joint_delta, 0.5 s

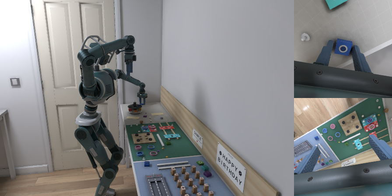R joints -9 140 45 95 -36 106 -142, 332 -252 1313, 0 0 -100, 0 100 0, 110. L joints 50 87 -80 71 98 -62 40, 324 643 816, 0 1 -100, -85 53 1, 43. Torso joints 408. Base. Camera 561 -1696 1551, -8 96 -27, 100 8 0

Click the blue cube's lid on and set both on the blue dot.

L501502502502499497501458 B500500500
